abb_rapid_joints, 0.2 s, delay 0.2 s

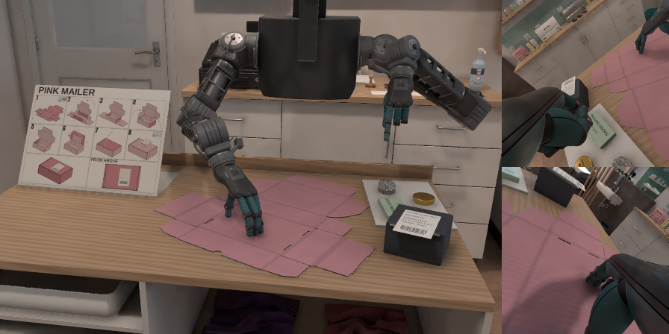R joints 52 16 -37 63 53 -66 -25, 701 -113 15, 3 1 -100, 69 73 3, 96, tips 14 -11 122, 21 106 124, 5 108 125, -13 107 122. L joints 33 55 -18 137 52 -100 44, 446 243 183, 0 0 -100, -100 8 0, 0, tips 32 -78 95, 28 -106 124, 5 -40 64, -10 -37 59. Torso joints 319. Base. Camera 1773 64 547, -93 -14 -34, -15 99 0
T_ROB_R: MoveAbsJ [52.0,16.1,-36.6,63.3,53.4,-66.4,-25.1], vmax, fine, tool0;
T_ROB_R: g_MoveTo 96.0;
T_ROB_R: Set_thumb [13.9,-11.1,122.1];
T_ROB_R: Set_index [21.1,105.7,124.2];
T_ROB_R: Set_middle [4.9,107.8,125.0];
T_ROB_R: Set_ring [-12.5,106.7,121.6];
T_ROB_L: MoveAbsJ [33.0,54.7,-18.5,137.1,51.7,-99.8,44.2], vmax, fine, tool0;
T_ROB_L: g_MoveTo 0.0;
T_ROB_L: Set_thumb [32.4,-78.2,94.8];
T_ROB_L: Set_index [28.4,-105.9,124.1];
T_ROB_L: Set_middle [5.0,-40.2,64.0];
T_ROB_L: Set_ring [-10.0,-37.3,59.0];
Set_torso [319.4];
Set_base [0.0,0.0,0.0];

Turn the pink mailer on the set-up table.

T_ROB_R: MoveAbsJ [51.6,16.2,-36.8,63.4,53.2,-66.7,-24.6], vmax, fine, tool0;
T_ROB_R: g_MoveTo 86.7;
T_ROB_R: Set_thumb [17.3,-8.1,123.1];
T_ROB_R: Set_middle [4.2,100.9,126.7];
T_ROB_L: MoveAbsJ [27.6,58.1,-16.7,132.8,60.4,-87.2,25.4], vmax, fine, tool0;
T_ROB_L: Set_thumb [32.4,-78.2,94.6];
T_ROB_L: Set_index [29.0,-110.2,121.4];
T_ROB_L: Set_middle [5.1,-40.2,64.0];
T_ROB_L: Set_ring [-10.0,-37.2,59.6];
Set_torso [320.3];
